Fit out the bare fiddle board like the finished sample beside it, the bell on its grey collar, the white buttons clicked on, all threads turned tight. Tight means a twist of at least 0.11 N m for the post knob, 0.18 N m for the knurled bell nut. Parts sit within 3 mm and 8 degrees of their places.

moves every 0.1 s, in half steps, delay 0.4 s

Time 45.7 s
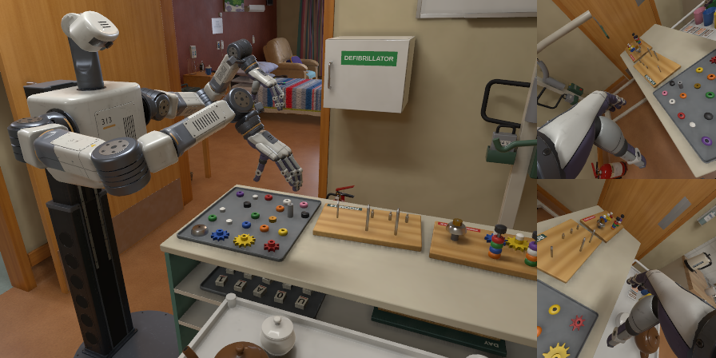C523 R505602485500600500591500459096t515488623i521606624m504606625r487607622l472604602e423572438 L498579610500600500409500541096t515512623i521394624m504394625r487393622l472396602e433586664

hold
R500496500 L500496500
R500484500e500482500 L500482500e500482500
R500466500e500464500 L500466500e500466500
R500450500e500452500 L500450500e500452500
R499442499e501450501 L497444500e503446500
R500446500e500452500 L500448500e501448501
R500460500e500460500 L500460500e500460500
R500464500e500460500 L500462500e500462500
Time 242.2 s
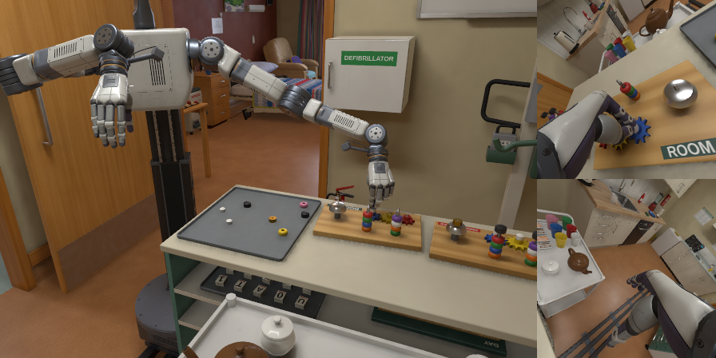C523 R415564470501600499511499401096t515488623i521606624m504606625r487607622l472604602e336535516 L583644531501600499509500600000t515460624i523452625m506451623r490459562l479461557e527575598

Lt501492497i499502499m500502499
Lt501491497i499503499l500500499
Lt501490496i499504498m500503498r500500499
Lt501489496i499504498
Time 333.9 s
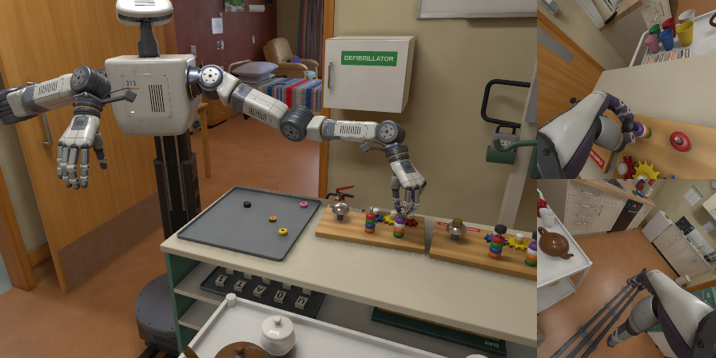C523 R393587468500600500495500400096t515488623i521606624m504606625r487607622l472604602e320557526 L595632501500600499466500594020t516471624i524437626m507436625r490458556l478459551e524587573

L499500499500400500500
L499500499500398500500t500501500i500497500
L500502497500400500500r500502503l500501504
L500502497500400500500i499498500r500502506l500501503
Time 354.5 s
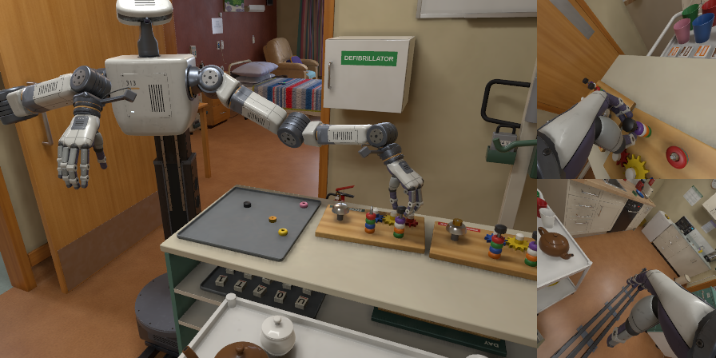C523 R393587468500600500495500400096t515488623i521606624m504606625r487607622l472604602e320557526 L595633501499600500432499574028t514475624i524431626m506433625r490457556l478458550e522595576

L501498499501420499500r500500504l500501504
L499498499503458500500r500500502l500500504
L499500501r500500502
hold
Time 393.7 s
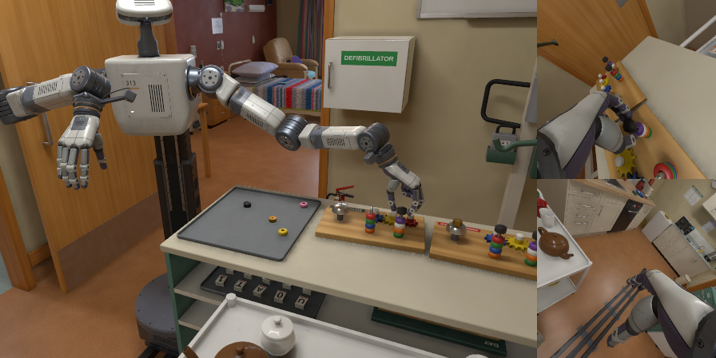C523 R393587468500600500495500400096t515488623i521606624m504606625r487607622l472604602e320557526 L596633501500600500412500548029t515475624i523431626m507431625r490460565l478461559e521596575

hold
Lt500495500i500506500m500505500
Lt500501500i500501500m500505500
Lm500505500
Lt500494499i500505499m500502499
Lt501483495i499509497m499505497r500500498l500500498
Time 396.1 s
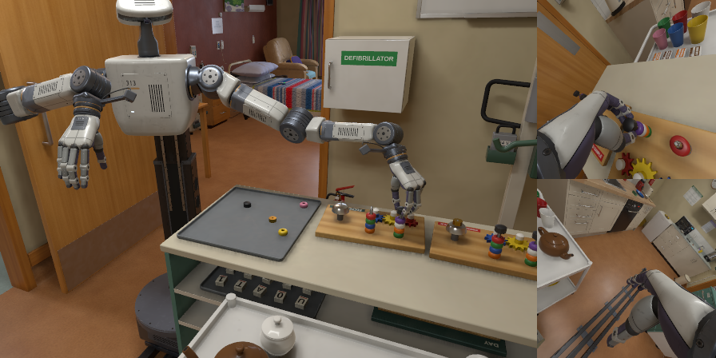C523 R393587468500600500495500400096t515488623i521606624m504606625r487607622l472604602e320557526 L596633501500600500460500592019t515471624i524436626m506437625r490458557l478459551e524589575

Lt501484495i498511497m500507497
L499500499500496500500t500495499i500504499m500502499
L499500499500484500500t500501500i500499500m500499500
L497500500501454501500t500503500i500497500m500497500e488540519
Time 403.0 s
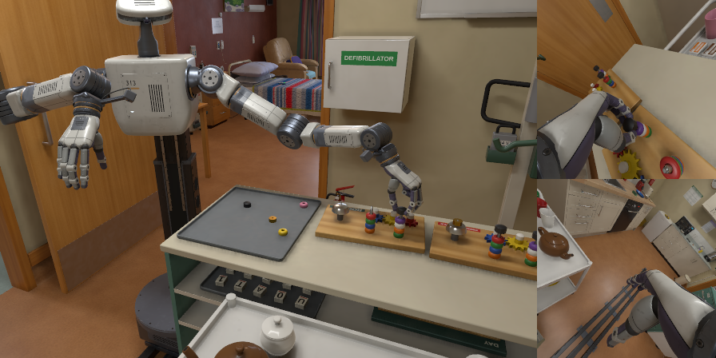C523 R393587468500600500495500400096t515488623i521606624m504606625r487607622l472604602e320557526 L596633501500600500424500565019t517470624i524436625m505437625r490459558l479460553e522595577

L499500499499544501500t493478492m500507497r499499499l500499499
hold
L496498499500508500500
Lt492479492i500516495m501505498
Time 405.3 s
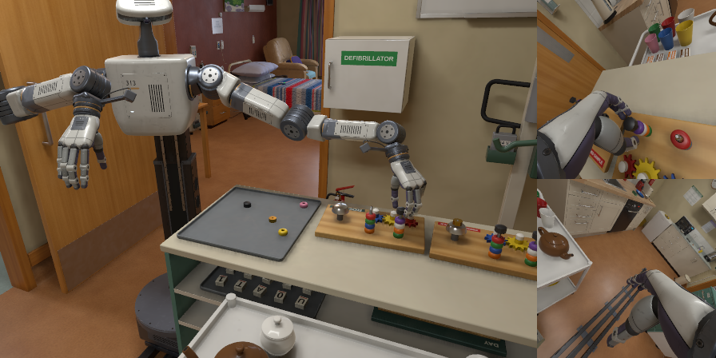C523 R393587468500600500495500400096t515488623i521606624m504606625r487607622l472604602e320557526 L596632501500600500466500594041t516481625i523425626m506425626r490459565l478460558e525586573

L417498548500516500500
L414508551501518501500
L418508547500516503500
L431506539500514503500
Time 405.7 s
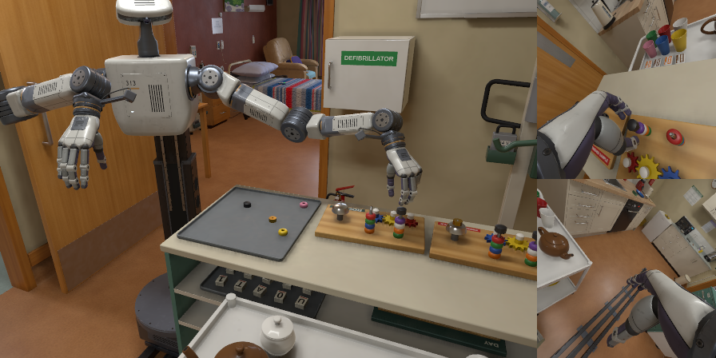C523 R393587468500600500495500400096t515488623i521606624m504606625r487607622l472604602e320557526 L590623504500600500470500595041t516481625i523425626m506425626r490459566l479460559e525591580

L449506529500510503500
L472504515501506501500
L489502506
hold
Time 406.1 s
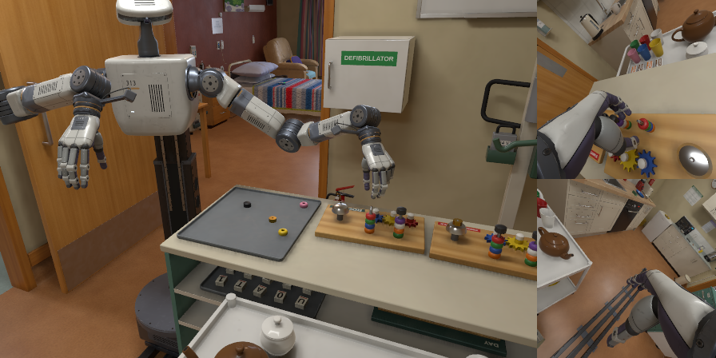C523 R393587468500600500495500400096t515488623i521606624m504606625r487607622l472604602e320557526 L574623514501600500480500598041t516481625i523425626m506425626r490459566l479460559e520605594

hold
hold
R500498500 L499502499
R500494500
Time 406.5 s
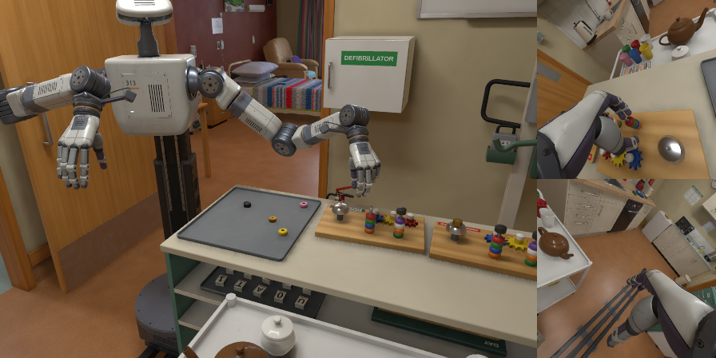C523 R393587468500600500495500400096t515488623i521606624m504606625r487607622l472604602e320557526 L567624518501600500485500599041t516481625i523425626m506425626r490459566l479460559e518609598

R500490500e500490500 Le496496499
R500484500e500484500 Le493490499
R500478500e500478500 Le492484500
R500474500e500474500 L500502500e492482503
R500470500e500468500 Le490480505
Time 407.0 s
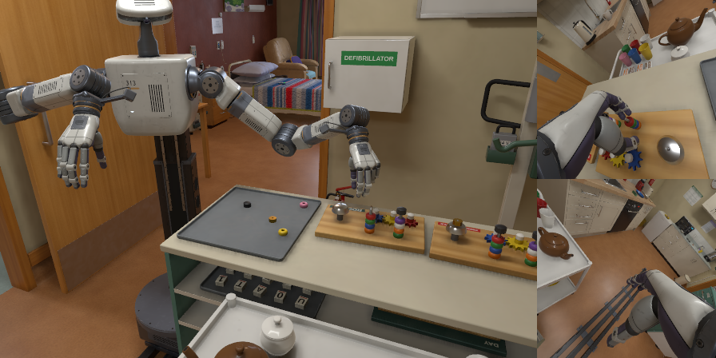C523 R393587468500600500495500400096t515488623i521606624m504606625r487607622l472604602e320557526 L566624517500600500485500599041t516481625i523425626m506425626r490459566l479460559e518609598

R500466500e500464500 Le489478503
R500460500e500462500 Le489474503
R500458500e500458500 Le489470503
R500456500e500456500 Le489470503
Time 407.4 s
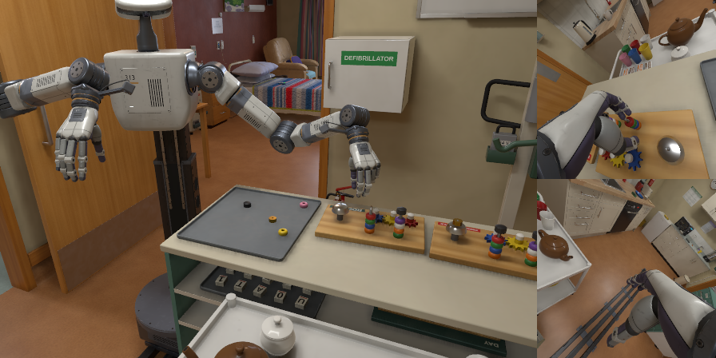C523 R393582468500600500495500400096t515488623i521606624m504606625r487607622l472604602e320552526 L567624517500600500485500599041t516481625i523425626m506425626r490459566l479460559e516606598

R500454500e500456500 Le487470502
R500454500e500456500 Le487470502
R500454500e500456500 Le489468500
R500456500e500456500 Le489468500
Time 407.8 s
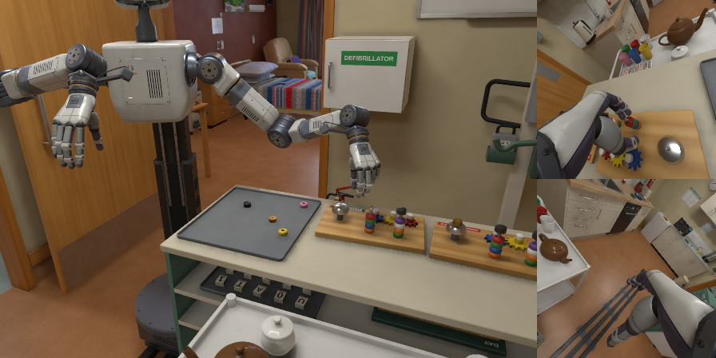C523 R393574468500600500495500400096t515488623i521606624m504606625r487607622l472604602e320545526 L567624517500600500485500599041t516481625i523425626m506425626r490459566l479460559e514601598

R500458500e500456500 Le489468500
R500458500e500456500 Le490466499
R500462500e500460500 L500500500e489466498
R500466500e500464500 Le490468496
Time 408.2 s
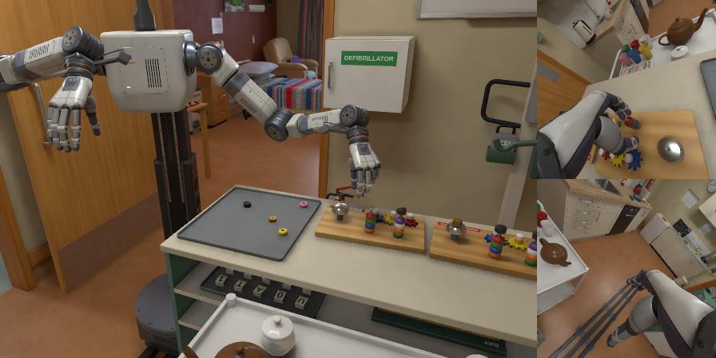C523 R393564468500600500495500400096t515488623i521606624m504606625r487607622l472604602e320535526 L567624517500600500485500599041t516481625i523425626m506425626r490459566l479460559e511595599

R500470500e500468500 Le491472497
R500474500e500472500 Le496478499
R500478500e500478500 Le496484499
R500484500e500484500 L500498500
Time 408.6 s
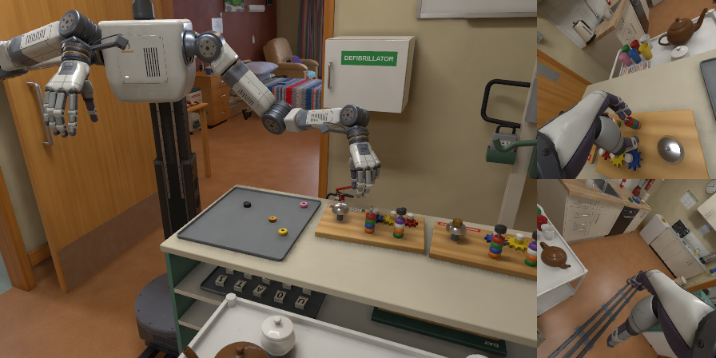C523 R393556468500600500495500400096t515488623i521606624m504606625r487607622l472604602e320527526 L567624517500600500485500599041t516481625i523425626m506425626r490459566l479460559e509588599

R500490500
hold
hold
R500498500
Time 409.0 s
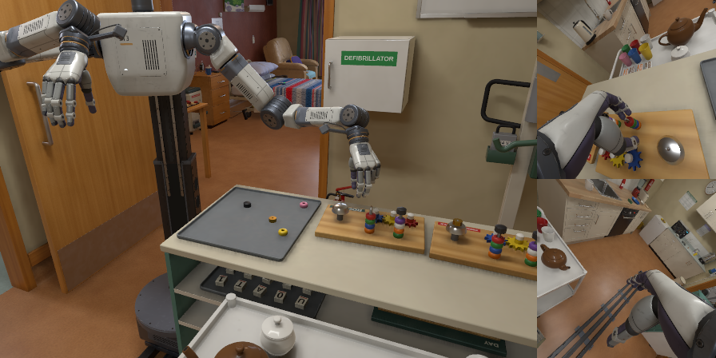C523 R393551468500600500495500400096t515488623i521606624m504606625r487607622l472604602e320521526 L567624517500600500485500599041t516481625i523425626m506425626r490459566l479460559e508583598

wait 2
L496500504500502500500
L472506515500510500500
L445512530499520501500
L420516545499530501500
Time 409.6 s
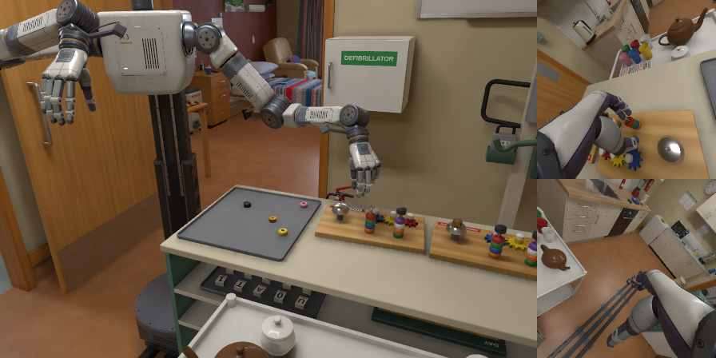C523 R393550468500600500495500400096t515488623i521606624m504606625r487607622l472604602e320520526 L567624517500600500485500599041t516481625i523425626m506425626r490459566l479460559e508582598

L407518553500534500500
L402520556500536500500
L402520556501536501500
L403520555501536501500
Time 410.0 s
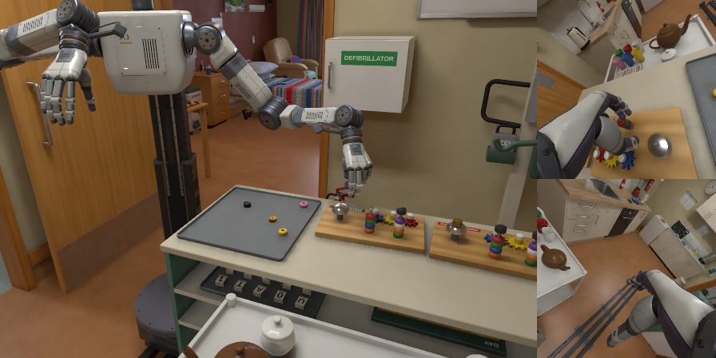C523 R393550467500600500495500400096t515488623i521606624m504606625r487607622l472604602e320520526 L559626521500600500494500600041t516481625i523425626m506425626r490459566l479460559e505584602

L400522555501536501500
L400522555499536501500
L400520555499536501500e454504558
L402520556500536503500e455500554
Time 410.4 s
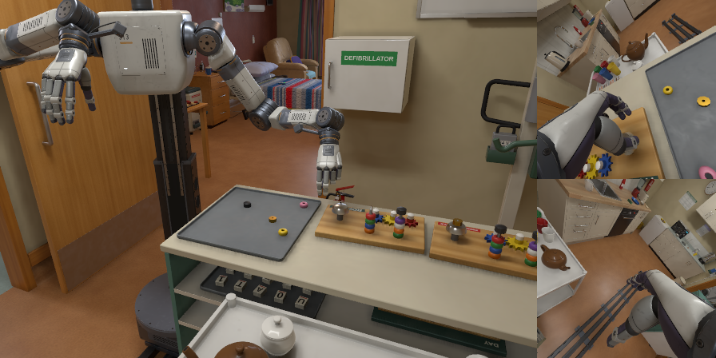C523 R393550468500600500495500400096t515488623i521606624m504606625r487607622l472604602e320520526 L540629533501600500519500598041t516481625i523425626m506425626r490459566l479460559e497589616

L400520555501536501500e458496554
L403522555501536501500e462492555
L403520555501536501500e462490552
L403520555501536501500
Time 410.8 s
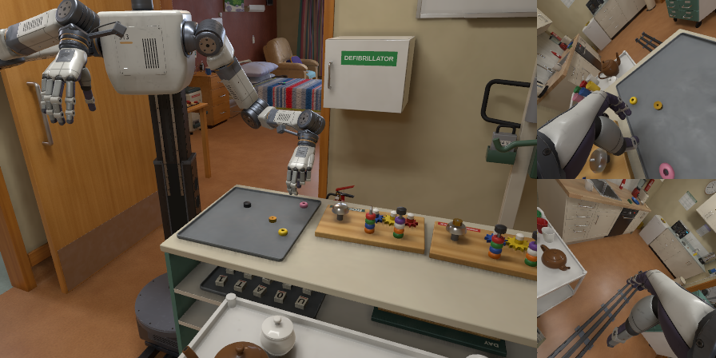C523 R393550468500600500495500400096t515488623i521606624m504606625r487607622l472604602e320520526 L519633544501600499543500590041t516481625i523425626m506425626r490459566l479460559e488591630

L402520553499536501500
L409528552499536501500
L420536545500532500500e497474541
L447548530501520501500e508482524
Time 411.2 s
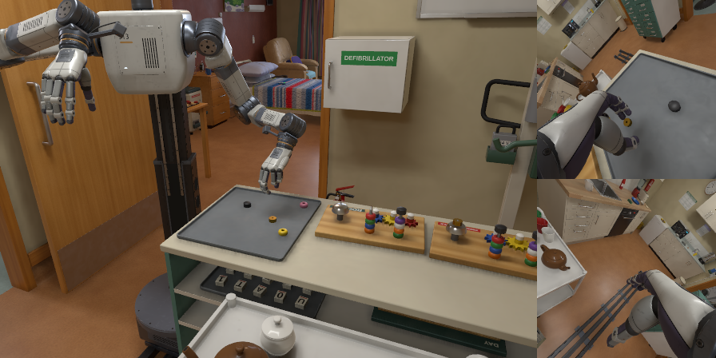C523 R393550468500600500495500400096t515488623i521606624m504606625r487607622l472604602e320520526 L499638555500600500565500576041t516481625i523425626m506425626r490459566l479460559e480589641

L476552514
L494538503
L499518499
hold
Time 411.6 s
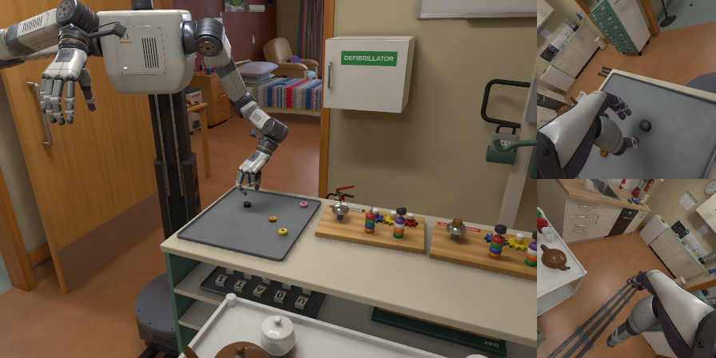C523 R393550468500600500495500400096t515488623i521606624m504606625r487607622l472604602e320520526 L481644565501600500581500559041t516481625i523425626m506425626r490459566l479460559e475585650

hold
hold
hold
hold
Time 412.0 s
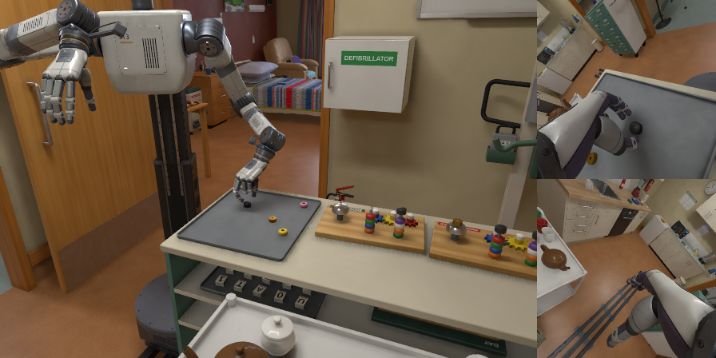C523 R393550468500600500495500400096t515488623i521606624m504606625r487607622l472604602e320520526 L480650566500600500582500558041t516481625i523425626m506425626r490459566l479460559e475585651

hold
L500512500
L501526499
L501532499
L501528499
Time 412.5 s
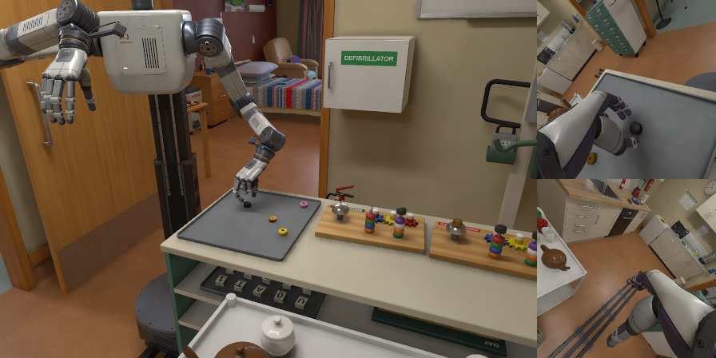C523 R393550468500600500495500400096t515488623i521606624m504606625r487607622l472604602e320520526 L480650566500600500581500558041t516481625i523425626m506425626r490459566l479460559e475585651

L500520500
L500510500
hold
L500502500
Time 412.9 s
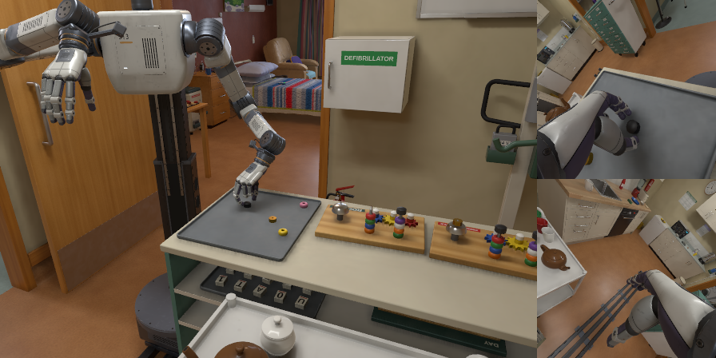C523 R393550468500600500495500400096t515488623i521606624m504606625r487607622l472604602e320520526 L480654566500600500581500558041t516481625i523425626m506425626r490459566l479460559e475586650

hold
hold
Lt499487500i500513500m500512500
hold
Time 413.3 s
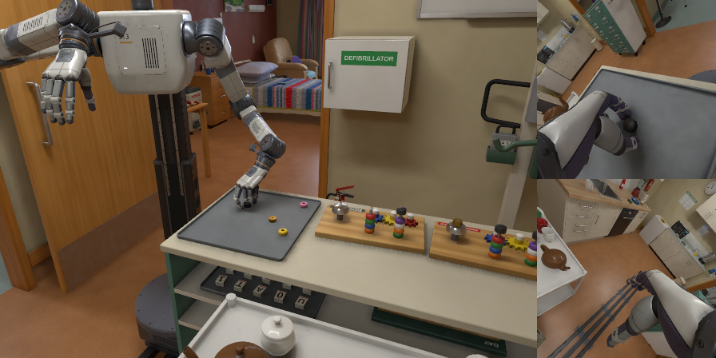C523 R393550468500600500495500400096t515488623i521606624m504606625r487607622l472604602e320520526 L480657565500600500581500558041t516481625i523425626m506425626r490459566l479460559e474587649

Lt499489500i500510500m500509500
Lt500492498i500504499m500503499
Lt501489497i500504498m500504498r500500497l500500498
Lt501486496i499506498m500505498
L501484499l501500497
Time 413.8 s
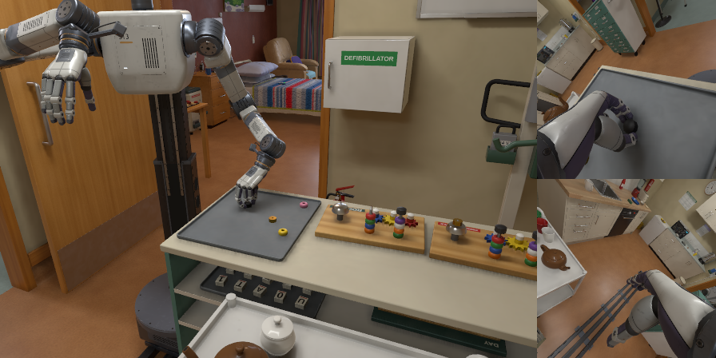C523 R393550468500600500495500400096t515488623i521606624m504606625r487607622l472604602e320520526 L480657565500600500581500558023t515474625i523436626m506435626r490459566l479460559e474587649

L507454495m500506498r500500497
L521438486500490500500i499507498l501499498
L539448476500476500500r500500497l500500498
L554466468500464500500e495510487
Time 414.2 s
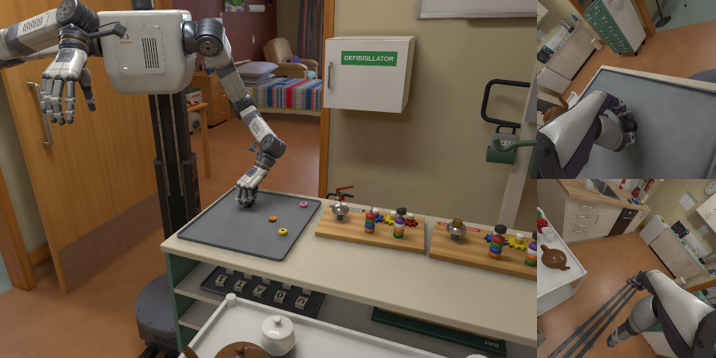C523 R393550468500600500495500400096t515488623i521606624m504606625r487607622l472604602e320520526 L480657565500600500581500558020t515471625i524436625m506436625r490459563l478460557e474587649

L562476462500460500500r500499497l500500498e494516478
L565480459500460500500
L566482458500460500500
L568482459500460500500r500499498l500499498
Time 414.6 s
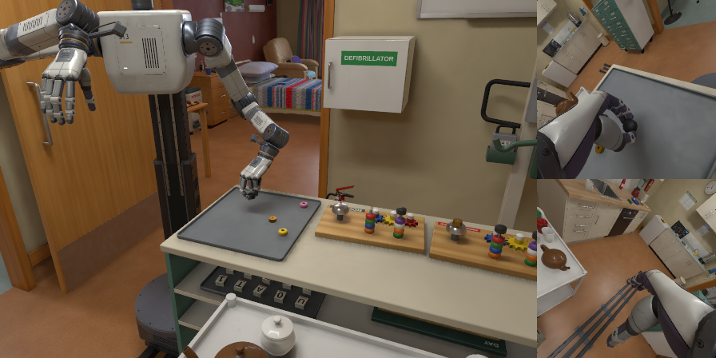C523 R393550468500600500495500400096t515488623i521606624m504606625r487607622l472604602e320520526 L485647562500600500575500566020t515471625i524436625m506436625r490460561l479460555e477585650

L568480459499460499500
L566480461500460497500
L566480461501460499500r500499499l500499499
L565480459500460500500e504518457
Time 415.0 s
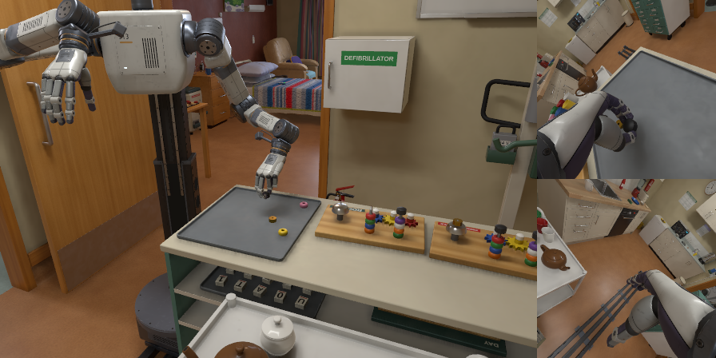C523 R393550468500600500495500400096t515488623i521606624m504606625r487607622l472604602e320520526 L499642554499600500553500585020t515471625i524436625m506436625r490459558l478460553e477588645

L566480458499460499500
L565482459499460499500
L566480461501460499500
L565480459501460499500
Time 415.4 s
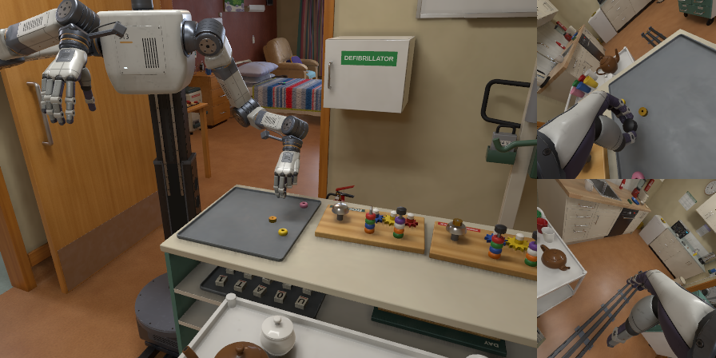C523 R393550468500600500495500400096t515488623i521606624m504606625r487607622l472604602e320520526 L512638546499600500527500596020t515471625i524436625m506436625r490458557l478458551e479591638

L565480459500460500500
L568480459500458500500
L566480461500460500500
L565480459500460497500e510506436
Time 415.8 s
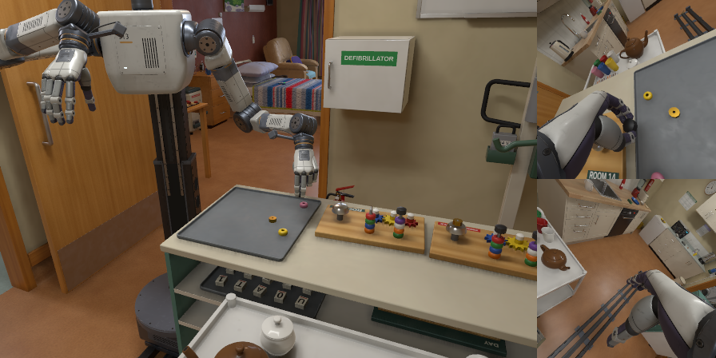C523 R393550468500600500495500400096t515488623i521606624m504606625r487607622l472604602e320520526 L526634538499600500499500600020t515471625i524436625m506436625r490457556l478458551e481594628

L566480458500460497500
L565482459501460499500
L565480459500460500500
L565480459500460500500
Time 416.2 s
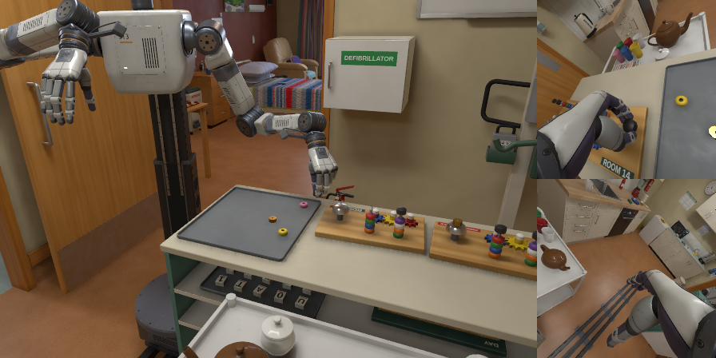C523 R393550468500600500495500400096t515488623i521606624m504606625r487607622l472604602e320520526 L540630529499600500471500596020t515471625i524436625m506436625r490457556l478458551e484596617

L565480459500460497500
L565482459501460499500
L566480458501460499500
L564484461501460499500
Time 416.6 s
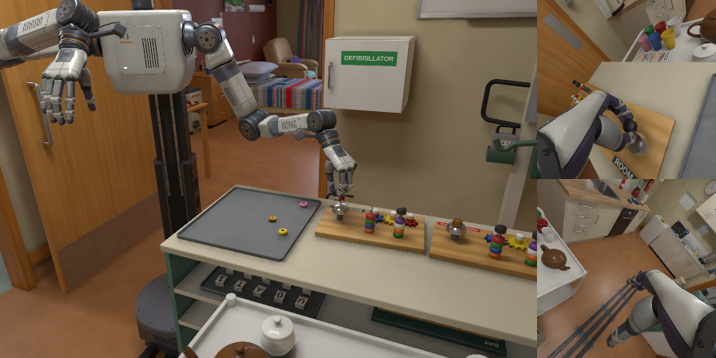C523 R393550468500600500495500400096t515488623i521606624m504606625r487607622l472604602e320520526 L553626521499600500444500583020t515471625i524436625m506436625r490457556l478458551e488595603

L558492464500460497500t502488497m500507497
L544512473499470499500
L529534483499484499500
L512542492
